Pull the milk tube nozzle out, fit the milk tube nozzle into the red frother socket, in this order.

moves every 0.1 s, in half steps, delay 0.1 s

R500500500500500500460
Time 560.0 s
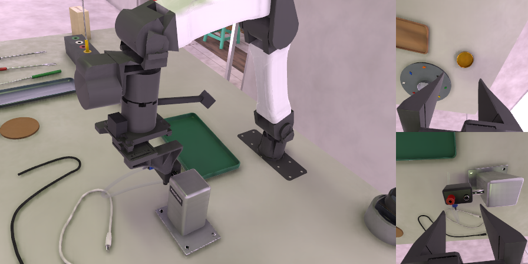C537 R491610375501600500555499417075 L572611252500600501556501417075

R492506501499502494460
R478516504497508486462
R467524507494512479500
R461534510490516477500
R465540513490514477500
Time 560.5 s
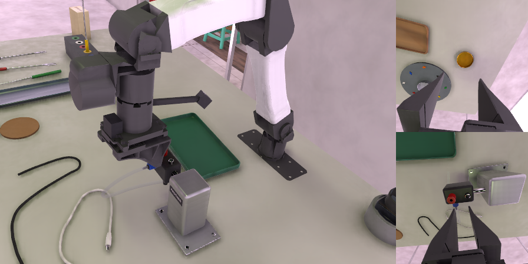C537 R488611375505600499553496415028 L572611252500600501556501417075

R479540512492510481500
R489534505496506483500
R496528500499504488500
R502526498503502488500
R508528497503500490500
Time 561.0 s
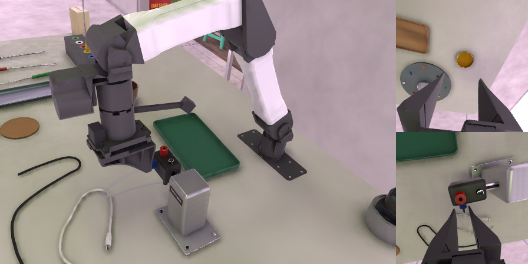C537 R485617377514599497547490412028 L572611252500600501556501417075

R508524497503500492500
R508520497
hold
hold
R499500492496500500500
R491486485494500503500
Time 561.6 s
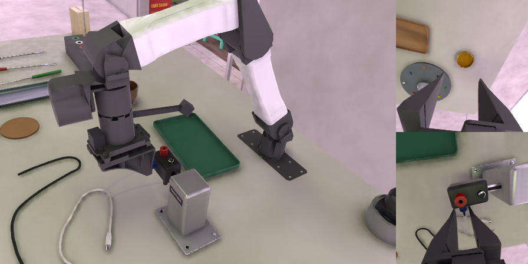C537 R486618377516599498547491412028 L572611252500600501556501417075

R490482483491500505500
R488480481489500505500
hold
hold
hold
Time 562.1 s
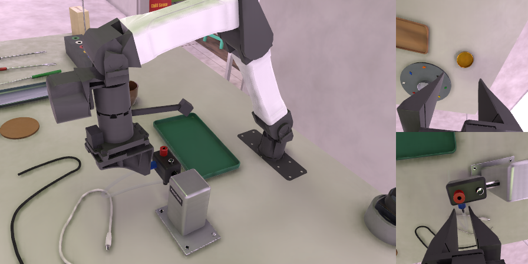C537 R485617376514599496547489412028 L572611252500600501556501417075

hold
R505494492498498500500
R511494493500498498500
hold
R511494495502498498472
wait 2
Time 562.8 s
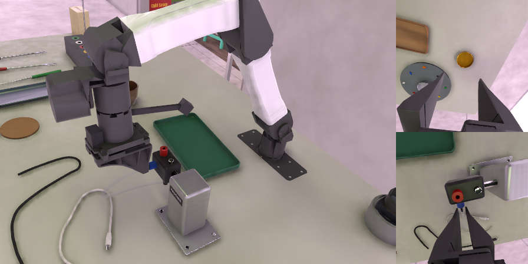C537 R485617376514599495547489413007 L572611252500600501556501417075

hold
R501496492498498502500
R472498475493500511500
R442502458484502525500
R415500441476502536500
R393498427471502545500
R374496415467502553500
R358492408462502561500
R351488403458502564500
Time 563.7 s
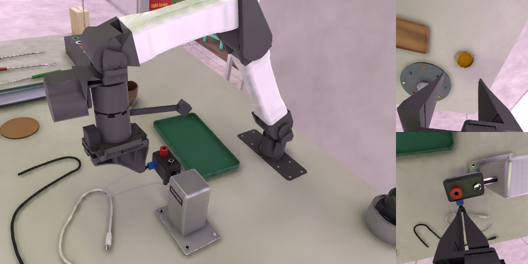C537 R481617373509599492547489413006 L572611252500600501556501417075

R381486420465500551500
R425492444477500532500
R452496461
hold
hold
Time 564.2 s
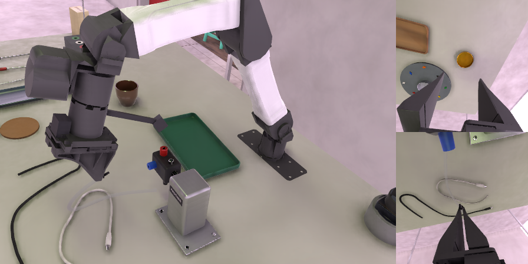C537 R465615363484596477550488414006 L572611252500600501556501417075

hold
hold
R491474487483502508500
R491450489473502513500
R491438491466502519500
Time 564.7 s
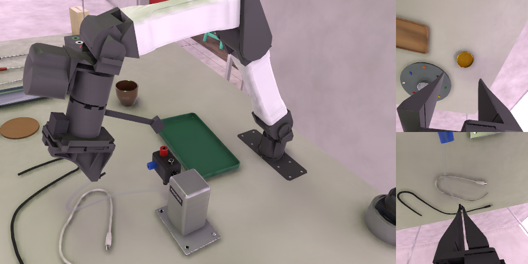C537 R463615363482595475550487415006 L572611252500600501556501417075

R495428493462502522500
R494426497459502524500
R491432493459500526500
R493444491461498524500
R497452490462496522500
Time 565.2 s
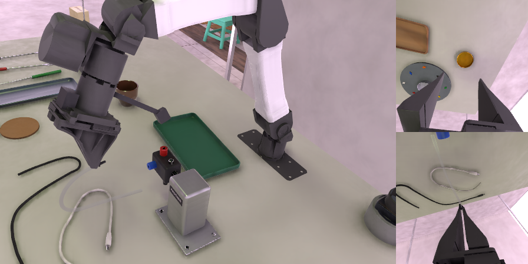C537 R464606363473588461551478417006 L572611252500600501556501417075

R499454490463496525500
R501448494461496526500
R506440501459492532500
R514430505454490538500
R523426510452486541500
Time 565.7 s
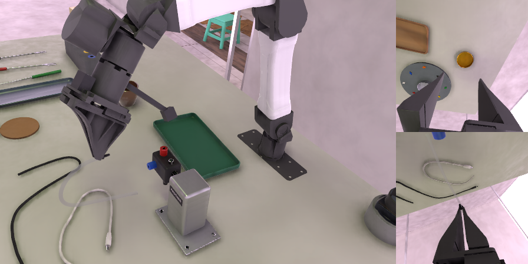C537 R466602364466577447555470422006 L572611252500600501556501417075

R533424513449484545500
R539426516449480549500
R544432518451478553500
R548440521452476556500
R550446519456476556500
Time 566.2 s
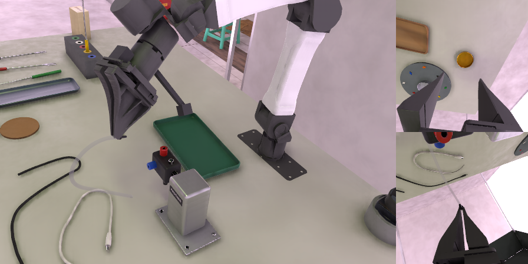C537 R473595369456555429565465433006 L572611252500600501556501417075

R553450517460474558500
R553454515464472563500
R553460515468470565500
R553468517471470568500
R550478519475470566500
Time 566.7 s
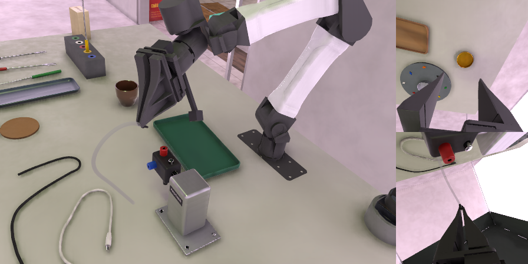C537 R482592373453529417579472446006 L572611252500600501556501417075

R550488519480470564500
R547502517484472557500
R543512514487474547500
R533514509490478539500
R525512507493482531500
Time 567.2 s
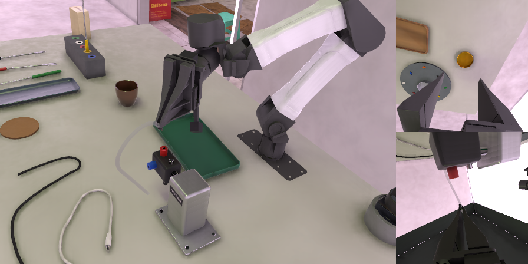C537 R490595377458510410589487457006 L572611252500600501556501417075

R516506504
R508502503496490518500
R506500503
hold
hold
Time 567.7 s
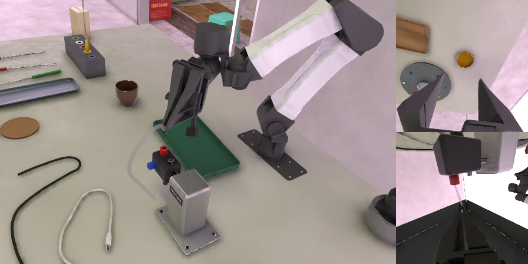C537 R492596378463503407593496463006 L572611252500600501556501417075

hold
hold
hold
hold
hold
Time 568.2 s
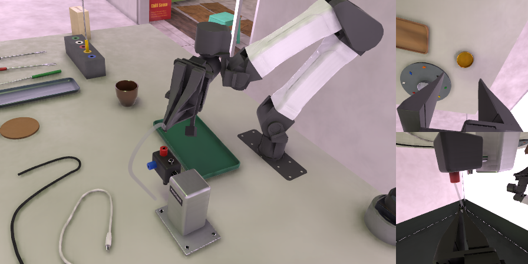C537 R492595378464502407593498464006 L572611252500600501556501417075

hold
hold
hold
hold
hold
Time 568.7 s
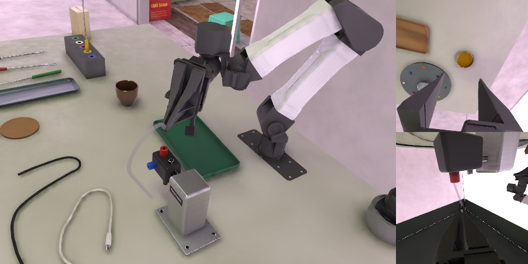C537 R492595378464502407593498464006 L572611252500600501556501417075

hold
hold
hold
hold
hold
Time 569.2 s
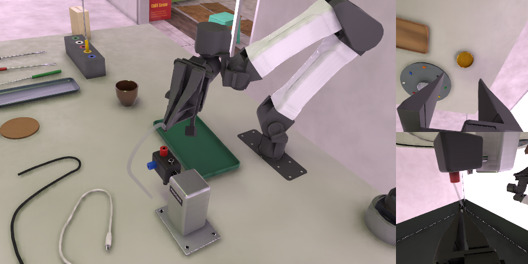C537 R492595378464502407593498464006 L572611252500600501556501417075

R498522498499500494500
R494536495497500490500
R492548495495500485500
R496554496494498483500
R498546498495500485500
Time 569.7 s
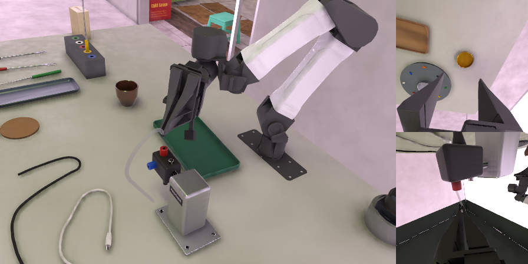C537 R491599377464503407593493464006 L572611252500600501556501417075

R498532498495500491500
R500520498496500496500
R500514498496500498500
hold
R504508500
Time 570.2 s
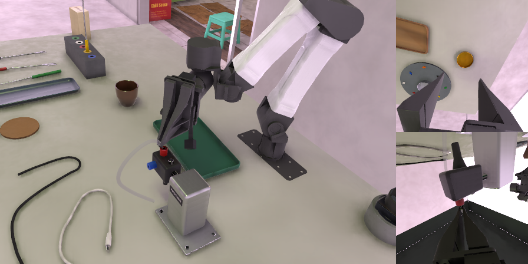C537 R490605377464504407592487464006 L572611252500600501556501417075

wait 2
R506506501500498498500
R508508503
R510510503500496496500
R512512505501498494500
R515522508499498490500
R517530510500500484500
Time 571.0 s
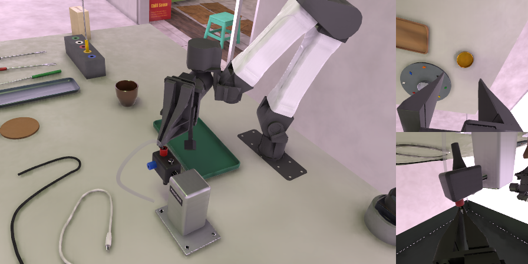C537 R490605377464503407592487464006 L572611252500600501556501417075

R517532510
R517530508500500484500
hold
R514526503
hold
R514526503501500486509
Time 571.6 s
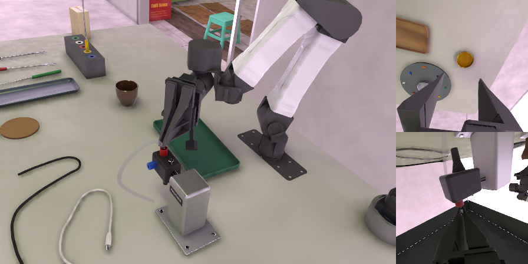C537 R491606378464503407592486464006 L572611252500600501556501417075

R514530505500500484500
R516536506500502480500
R517540508500502478500
R519542508500502476500
R521540510
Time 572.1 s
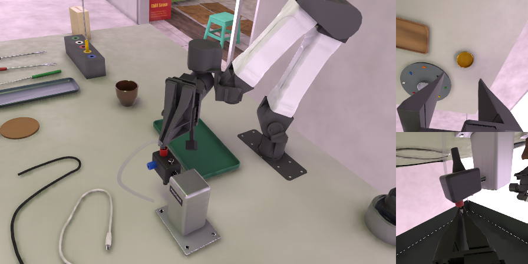C537 R491606378464503407592486464006 L572611252500600501556501417075

R523536512
R523534514
R523532516
R525532514
R525534514500500478500
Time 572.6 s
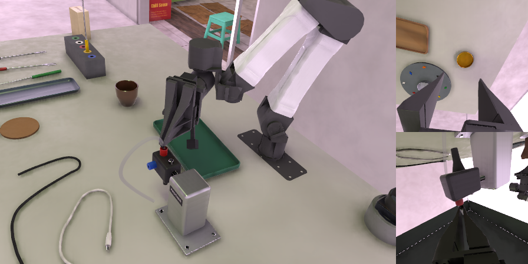C537 R491605379464503407592486463007 L572611252500600501556501417075

R525536514
R525538514
R525538514500500480500
R523538512500500482500
hold
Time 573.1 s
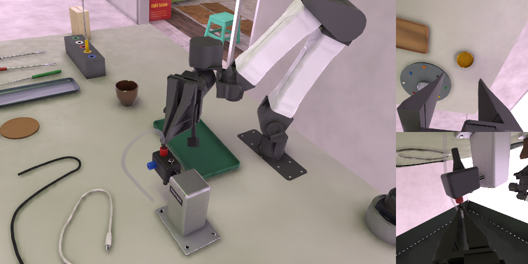C537 R492605380464503407592486464006 L572611252500600501556501417075

R521540510
hold
hold
R517538508500502478500
R517540510
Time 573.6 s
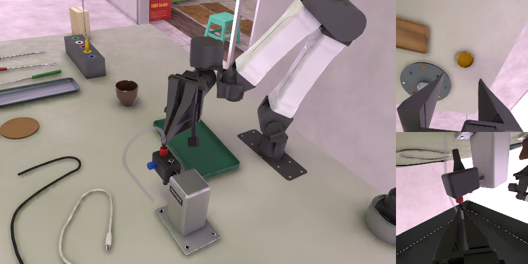C537 R492605381464503407592486464006 L572611252500600501556501417075

R519546510500502476500
R521550508499502474500
R522554506
R520558502
hold
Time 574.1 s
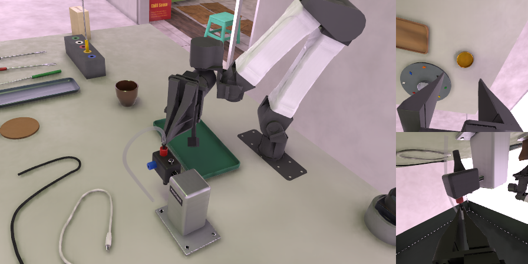C537 R492606381464503407592487464006 L572611252500600501556501417075

hold
hold
R522556504497502468505
R526566505496502463500
R534580505494502455500
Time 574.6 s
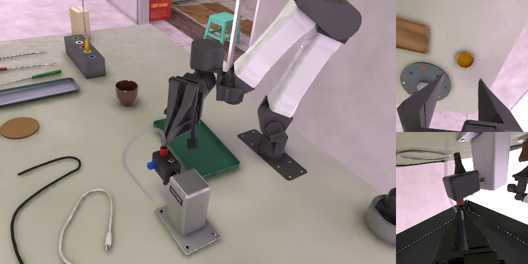C537 R492606381464502407593488464006 L572611252500600501556501417075

R542594504495502445500
R546602502496504439500
R546602502
R538584500497504447500
R528562499498504460500
